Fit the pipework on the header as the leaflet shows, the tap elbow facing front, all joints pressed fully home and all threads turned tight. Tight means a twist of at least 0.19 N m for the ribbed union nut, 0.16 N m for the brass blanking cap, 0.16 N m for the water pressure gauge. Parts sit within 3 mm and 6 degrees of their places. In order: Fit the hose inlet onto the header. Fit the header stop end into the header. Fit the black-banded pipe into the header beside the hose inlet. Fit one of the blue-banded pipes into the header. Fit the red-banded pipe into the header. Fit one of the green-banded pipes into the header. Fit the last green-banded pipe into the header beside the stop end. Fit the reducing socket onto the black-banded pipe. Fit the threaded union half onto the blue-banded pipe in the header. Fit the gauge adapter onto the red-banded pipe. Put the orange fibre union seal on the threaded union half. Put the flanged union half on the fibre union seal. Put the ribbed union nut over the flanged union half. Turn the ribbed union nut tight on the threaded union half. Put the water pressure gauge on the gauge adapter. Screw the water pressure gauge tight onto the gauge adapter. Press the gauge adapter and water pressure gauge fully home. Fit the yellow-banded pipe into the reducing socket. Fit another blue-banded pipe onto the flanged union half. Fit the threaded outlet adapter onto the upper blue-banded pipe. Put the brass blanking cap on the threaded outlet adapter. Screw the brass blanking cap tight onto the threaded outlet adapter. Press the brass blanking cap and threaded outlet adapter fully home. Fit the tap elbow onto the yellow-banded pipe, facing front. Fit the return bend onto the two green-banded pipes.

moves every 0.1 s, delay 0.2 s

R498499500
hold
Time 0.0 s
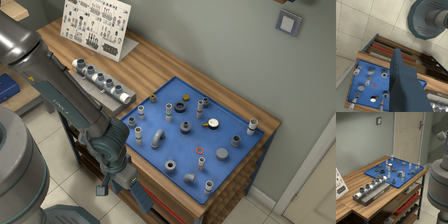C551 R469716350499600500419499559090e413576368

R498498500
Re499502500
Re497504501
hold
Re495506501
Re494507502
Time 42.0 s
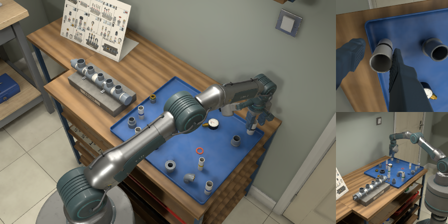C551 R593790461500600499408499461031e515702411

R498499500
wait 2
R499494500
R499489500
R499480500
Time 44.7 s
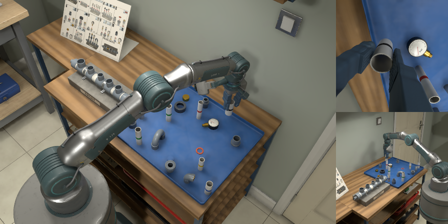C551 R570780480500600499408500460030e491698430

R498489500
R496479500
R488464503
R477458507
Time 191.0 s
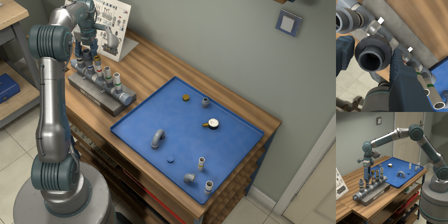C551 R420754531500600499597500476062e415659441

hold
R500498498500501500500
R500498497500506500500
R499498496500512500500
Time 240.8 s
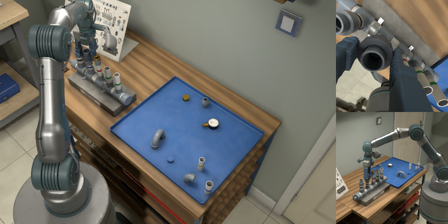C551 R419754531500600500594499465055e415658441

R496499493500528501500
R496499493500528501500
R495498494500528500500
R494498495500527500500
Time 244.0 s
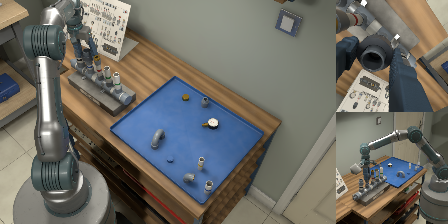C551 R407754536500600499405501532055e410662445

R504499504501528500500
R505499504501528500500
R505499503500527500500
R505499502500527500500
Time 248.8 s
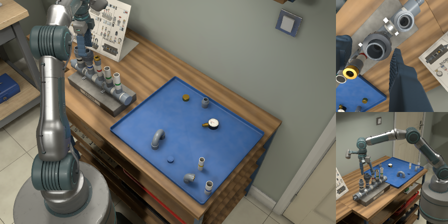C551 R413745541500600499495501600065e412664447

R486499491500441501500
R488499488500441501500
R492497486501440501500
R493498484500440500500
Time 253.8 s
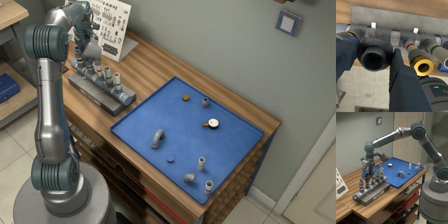C551 R417754527501600500555500417055e414656438

R494499497500528501500
R494499497500528500500
R493499497500528500500
R493499498500527500500
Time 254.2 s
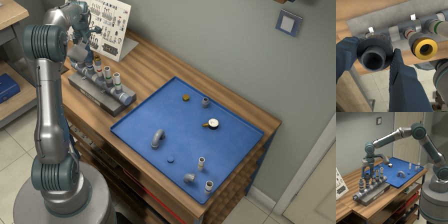C551 R414754526501600500520499402055e413656438

R493499499500527500500
R493499500500528500500
R494499500500528501500
R494499501500528501500
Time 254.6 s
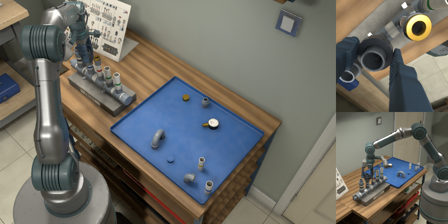C551 R411754527501600499481500402055e412656438

R494499501500527501500
R494499502500527500500
R495499502500528500500
R495499503500528500500
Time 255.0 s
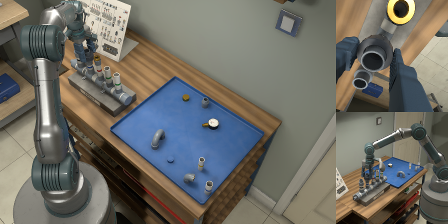C551 R409754528501600499445500416055e411657439

R496499503500528500500
R496499504500527500500
R497499504501528501500
R497499505501528501500
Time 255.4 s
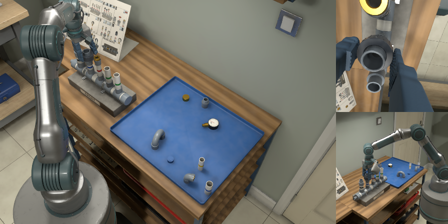C551 R407754529501600499417500444055e410658440

R498499505501528500500
R498500505500527500500
R499499505500527500500
R500499505500528500500
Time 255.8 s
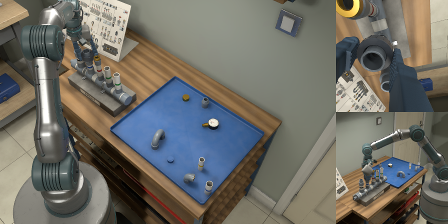C551 R406754532501600499402501480055e410659442

R500499505500528500500
R501499505501528500500
R502499505501527500500
R503499505501527500500
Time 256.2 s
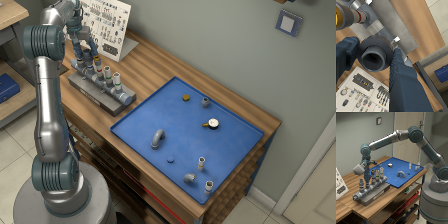C551 R406754535501600499402501519055e410661444

R503499505500528500500
R503499505500528500500
R504499504500528500500
R505499503501527500500
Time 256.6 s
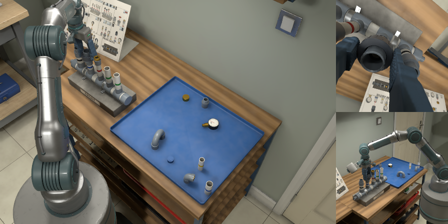C551 R407754537501600499416501555055e410663446

R505499503501527500500
R505499503501528500500
R506499502500528500500
R506499501500528500500
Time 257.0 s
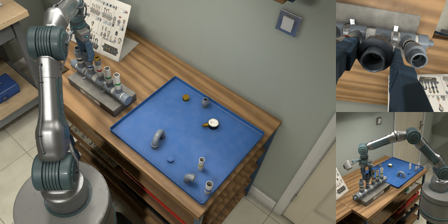C551 R409754539500600499443501582055e411664448

R507498501500527500500
R507498500500527499500
R507498500500528499500
R506499499501528500500
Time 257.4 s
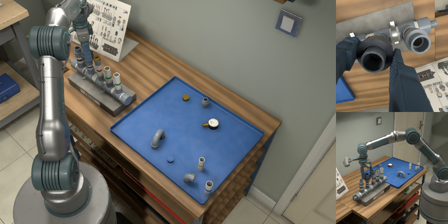C551 R412754540500600499479501598054e412665448

R506499498501528500500
R507499497500527500500
R507498497500527500500
R506498496500528500500
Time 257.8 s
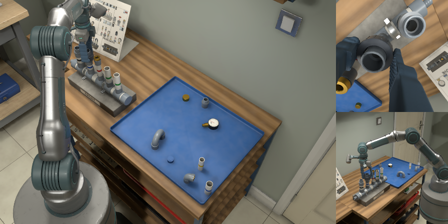C551 R414755540500600499518501598055e413665448

R506498496500528500500
R506499495500527500500
R506499495500527500500
R505499494500528499500
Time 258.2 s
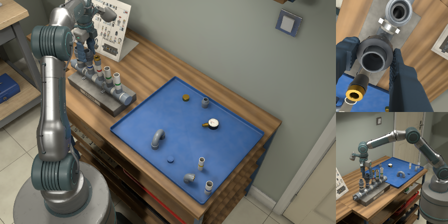C551 R417754539500600500554501584054e414664447

R504499494499528499500
R504499493499528500500
R504499493500527500500
R503498492500527500500
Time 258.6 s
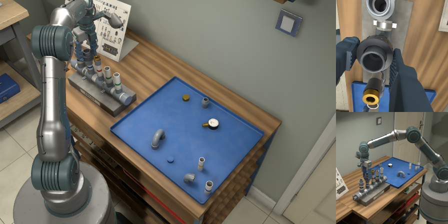C551 R419755537500600499582500557055e415663446

R502498492500527500500
R501498493500523500500
R501499494500516500500
R500499497500508500500
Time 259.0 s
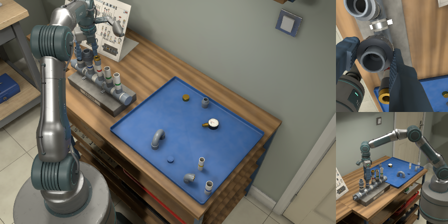C551 R420755535500600500596500527055e415661444

R500499498500503500500
hold
hold
R501497499500500500509
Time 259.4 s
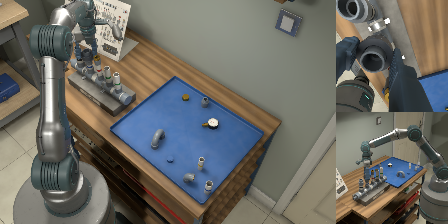C551 R420755534500600500599500516054e415661444

R501495499500500500511
R502484499
R503473499
R502468499
R501472499500498500500
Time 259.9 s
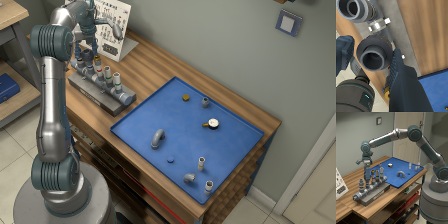C551 R420751534500600499599500516065e416660443

R499483501500492500500
R499492503500483500500
R497499506500473500500
R496499508500463500500
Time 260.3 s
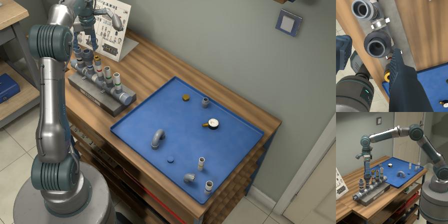C551 R420742535500600500597500523065e415659442

R493499509500453500500
R490498509500445500500
R487499507501441500500
R486499505501440500500
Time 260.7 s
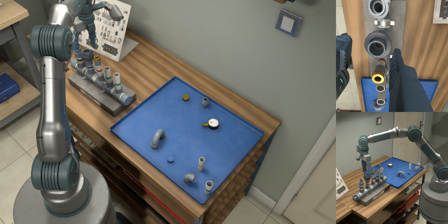C551 R418742539500600499571501571065e414663446

R485498502501440500500
R484498499500440500500
R485499495500440501500
R486499492500441501500
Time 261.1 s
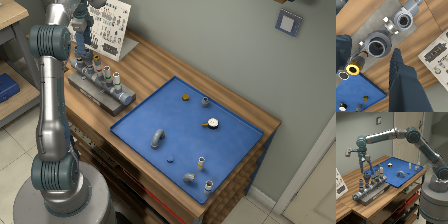C551 R413742541501600499495501600065e412664447

R488498489501441501500
R489497487501441501500
R492498485500440500500
R495499484500440500500
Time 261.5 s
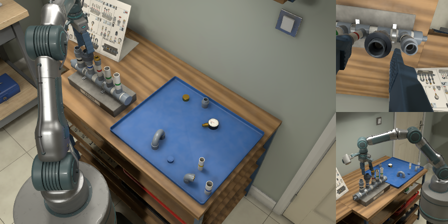C551 R407742538501600499423501563065e410661444

R498499483500440500500
R502498483500441501500
R505498483499441500500
R508498485499440500500
